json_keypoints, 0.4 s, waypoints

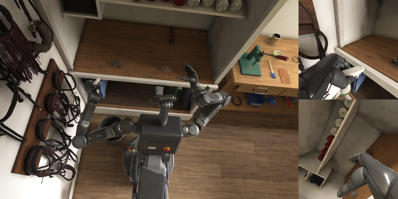R 387 -93 1241, 41 91 13, 91 -41 -1, 96, tips 15 -12 123, 21 106 124, 4 106 125, -13 107 122, -28 104 102. L 424 506 909, 61 -21 -77, -47 -87 -13, 18, tips 16 -29 124, 21 -62 125, 4 -62 125, -12 -61 122, -28 -59 109. Camera -305 176 2212, 44 -7 -90, 5 -99 10
{"right": {"points": [338.3, -201.4, 1226.1, 334.0, -69.2, 1242.1, 439.9, -116.4, 1240.7], "thumb": [14.9, -12.0, 123.1], "index": [21.1, 105.6, 124.2], "middle": [3.9, 106.3, 125.3], "ring": [-12.5, 106.7, 121.6], "little": [-28.2, 104.3, 102.2]}, "left": {"points": [351.5, 531.4, 1000.4, 415.5, 489.4, 906.1, 433.3, 522.6, 911.0], "thumb": [15.9, -29.1, 124.0], "index": [21.0, -62.3, 125.3], "middle": [4.1, -61.8, 125.3], "ring": [-12.0, -61.0, 121.8], "little": [-27.9, -59.3, 109.5]}}

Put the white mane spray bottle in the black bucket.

{"right": {"points": [338.3, -201.6, 1225.9, 334.0, -69.3, 1242.1, 439.9, -116.6, 1240.7]}, "left": {"points": [338.7, 519.9, 903.9, 397.2, 472.8, 809.6, 412.0, 490.1, 813.0], "thumb": [15.1, -59.1, 112.0], "index": [20.0, -45.3, 119.4], "middle": [4.1, -53.4, 122.1], "ring": [-11.6, -57.7, 120.7], "little": [-27.1, -57.7, 109.1]}}
